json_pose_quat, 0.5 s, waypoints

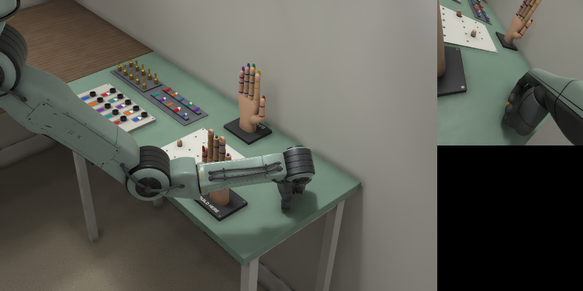R 715 -77 -6, 0 0 -100, 54 84 0, 0, tips 22 42 129, 25 67 130, 8 52 80, -13 50 71. Base. Camera 75 -1067 1066, 32 73 -60, 91 -41 0
{"arm": {"position": [0.715, -0.077, -0.006], "rotation": [0.001, 0.283, 0.959, 0.000], "gripper": 0.000, "thumb": [0.022, 0.042, 0.129], "index": [0.025, 0.067, 0.130], "middle": [0.008, 0.052, 0.080], "ring": [-0.013, 0.050, 0.071]}, "base": [0.000, 0.000, 0.000]}

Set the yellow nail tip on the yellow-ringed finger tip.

{"arm": {"position": [0.715, -0.077, 0.014], "thumb": [0.023, 0.045, 0.127], "index": [0.026, 0.064, 0.129], "middle": [0.008, 0.053, 0.078], "ring": [-0.013, 0.050, 0.069]}}
